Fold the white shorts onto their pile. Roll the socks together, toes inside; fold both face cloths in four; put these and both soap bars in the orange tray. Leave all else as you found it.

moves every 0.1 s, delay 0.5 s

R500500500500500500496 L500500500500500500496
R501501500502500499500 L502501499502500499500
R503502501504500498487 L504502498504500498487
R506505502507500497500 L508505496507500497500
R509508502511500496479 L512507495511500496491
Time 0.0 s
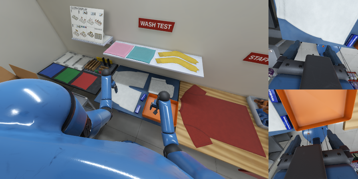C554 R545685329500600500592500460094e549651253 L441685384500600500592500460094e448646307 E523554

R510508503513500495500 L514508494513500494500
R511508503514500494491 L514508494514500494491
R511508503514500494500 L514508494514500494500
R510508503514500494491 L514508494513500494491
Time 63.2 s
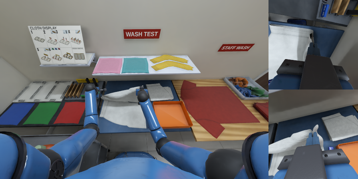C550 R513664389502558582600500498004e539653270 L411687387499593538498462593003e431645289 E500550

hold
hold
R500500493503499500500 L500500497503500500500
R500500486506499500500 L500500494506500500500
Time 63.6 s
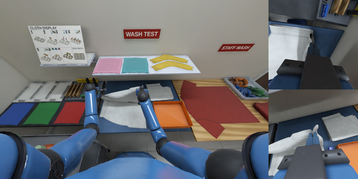C550 R513664389502558582600500498004e539653270 L411687387499593538498462593003e431645289 E500550

R501500478508499500500 L500501490508499501500
R501500473510498500500 L500501488511499501500
R501503470512498501500 L501503486513499500500
R501505469513498501500 L500504484513498500500
R500507469512499500500 L500505483512498501500
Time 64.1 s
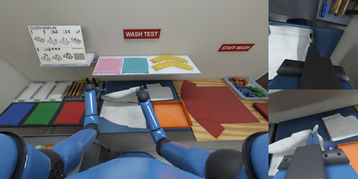C550 R513664388502556583600500498004e540653268 L411687387499592539498461592003e431646287 E500550

R501510470510500500500 L500507483511498501500
R501513471509499500500 L500509482511498501500
R501516471509499500500 L500510481511499501500
R501519472508500500500 L500511481510499501500
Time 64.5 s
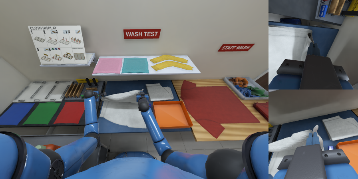C550 R513665377500544590600500500004e545657253 L411689382498585553497447585003e433652275 E500550

R501519473508501500500 L500511482510498501500
R501520475507500500500 L500512484510498501500
R500521476505500501500 L500513485509498501500
R500523477504500501500 L500515485508499500500
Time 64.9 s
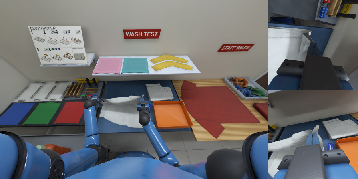C550 R513669363498529596600500502004e553657238 L411692374496574567495433574003e437656259 E500550

R501525478503500500500 L500516486507499500500
R501526479503500500500 L500516487508498501500
R501527480 L500517487508498501500
R501529483498500500500 L500518488505499501500
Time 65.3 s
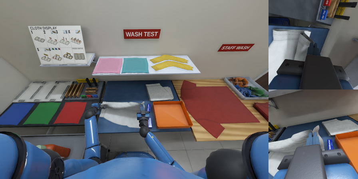C550 R513678351498517599600500502004e560655229 L411697367493563577495422563003e442657246 E500550

R501530485495500500500 L500519490
R500530487493500500500 L500519491501500500500
R500529489493500500500 L500518493
R500523491494500500500 L500514495501500500500
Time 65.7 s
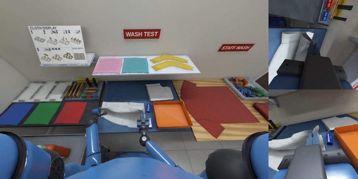C550 R513689341498512599600500502004e565654227 L411704360491553584494416553003e445657238 E500550

R500517494496500500500 L499510496
R500509497498500500500
L500501500
hold
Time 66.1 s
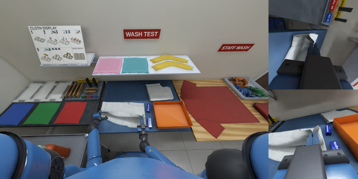C550 R513702334498518598600500502004e567654229 L411712355490549586494413549003e446657235 E500550

hold
hold
hold
L501499500
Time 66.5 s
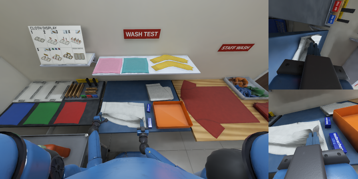C550 R514710331498524597600500502004e566655230 L411717354490549587494413548003e446657235 E500550

hold
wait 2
R500494505499500499500 L501496503499500500500
R500487510 L501491506498500500500
R500481515499500500500 L500487509497501500500
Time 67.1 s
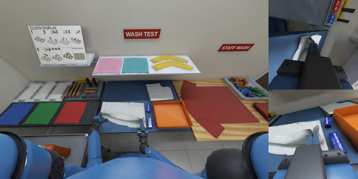C550 R513710331498524597600500502004e566655230 L411717354490549587494413548003e446657235 E500550

R499477519498500500500 L499484512496501499500
R499474523498500500500 L499482514495501499500
R499472525498500500500 L500481515495501499500
R499472527498500500500 L500482515494501499500
R499473527498500500500 L500483516494501500500
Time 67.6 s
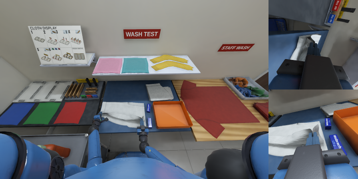C550 R513707334499525597600500502004e566654229 L411715355490550586494413550003e446657236 E500550

R499475527498500500500 L500484516495501500500
R499475528498500499500 L500484517495501499500
R500476528497500499500 L500485518493501499500
R499477529496500500500 L500487517492501500500
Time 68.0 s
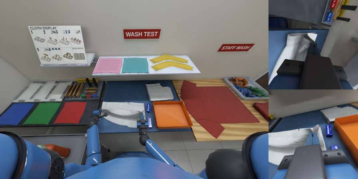C550 R513696343499528596600500501004e563655229 L411708361492556582494417556003e444657240 E500550

R499479530495500500500 L500487518492501500500
R499479530495500500500 L500487519491501499500
R500480530495500499500 L500488519491501499500
R500480531495500499500 L499488519492502499500
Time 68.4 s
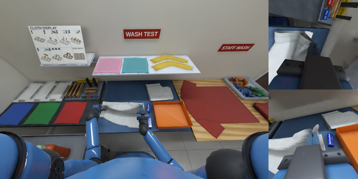C550 R513685356499531595600500501004e557656233 L411700368494563577495423563003e441657247 E500550

R499480531495500500500 L500489519491502499500
R499481531495500500500 L500489520491501500500
R499483530495500500500 L500490519492501500500
R500485528495500500500 L500492517493501499500
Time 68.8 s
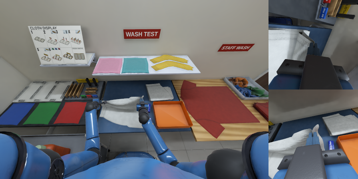C550 R513675369499538593600500501004e550657244 L411695376495573568495432573003e437656260 E500550

R500488523496500500500 L500494514494501499500
R500491516 L500495510496501500500
R500495507 L500497505
R500498501500500500500
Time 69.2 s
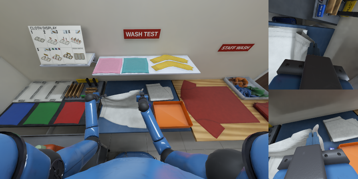C550 R513666383499545589600499501004e544656259 L411690385497581558496442581003e434652274 E500550

hold
L500499499
hold
hold
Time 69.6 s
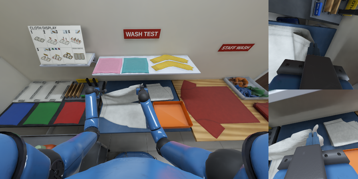C550 R512661394499550586600500501004e540653270 L411687391499586550497450586003e432647285 E500550

R501503496502500500500 L500502497502500500500
R501507491505500500500 L500504494504499501500
R501511485508500500500 L500505491507498501500
R501514481510500500500 L500507488510499501500
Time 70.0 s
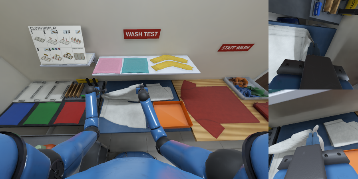C550 R512661394499550586600500501004e540652272 L411687392498586551497449586003e431647286 E500550

R501516479512500500500 L500509487512499501500
R501517479513500500500 L500510487512498501500
R501518479513500500500 L500510487512498501500
R501518479512500501500 L500511487512498501500
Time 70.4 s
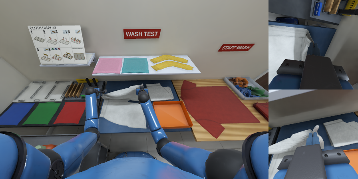C550 R513663392499547588600500501004e541654268 L411688391498585553497447585003e432648282 E500550

R501517479511499501500 L500510488512498501500
R501516480511499500500 L500509489511499501500
R501516481511500500500 L501509488510499500500
R501517480510500500500 L501510487510498500500
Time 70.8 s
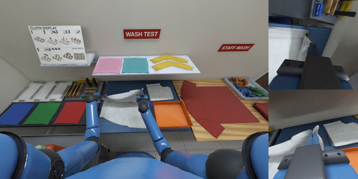C550 R513670384499531595600499501004e545656255 L411692386495575566496434575003e435653270 E500550

R501518479507500500500 L500511487509498501500
R500519478 L499512486506499501500
R500521478 L500512486504499501500
R501522478499500500500 L500512487504499501500
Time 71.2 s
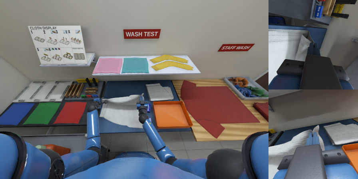C550 R513678375498515599600500502004e549657246 L411697380493562578495422562003e438656258 E500550

R501522478 L501513486504500500500
R501522478499500500500 L501513486503500500500
R501522478498500500500 L500514485503499501500
R501521477497500500500 L500514485503499501500
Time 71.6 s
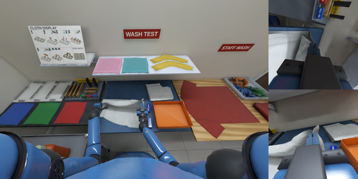C550 R513686365498505600600499502004e551657241 L411702374491552585494415552003e440657249 E500550

R501520477495500500500 L501516483
R501519478492500500500 L501515483500500500500
R501517480490500500500 L501514484498500499500
R500512485492500500500 L500512487
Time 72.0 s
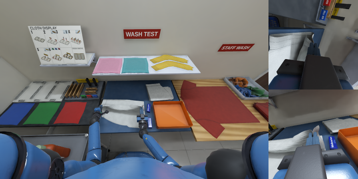C550 R514696355498506600600499502004e554657238 L411707368490548587495412547003e442657244 E500550

R500508490495500500500 L500507492499500500500
L500503497
hold
hold
